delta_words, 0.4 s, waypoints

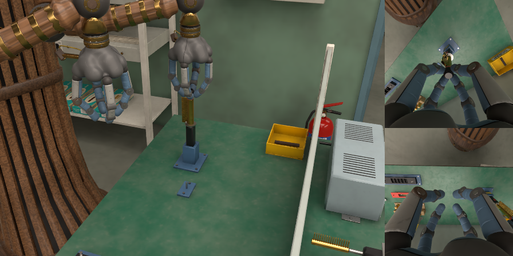R -227 476 903, 0 100 0, 90 0 44, 36, tips 0 -28 179, 27 0 179, 0 28 179, -28 0 179. L -9 520 1122, 0 100 0, 29 0 96, 18, tips 0 19 179, 20 -7 178, -5 -18 179, -18 -1 178. Camera 1550, 0 50 86, 100 1 0

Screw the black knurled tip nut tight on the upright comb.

R left 1 tipaway 0 close 1t500500500i501500499m500500499r500500499 L up 2 ccw 3 open 6t500504499i504502500m500497499r496499500
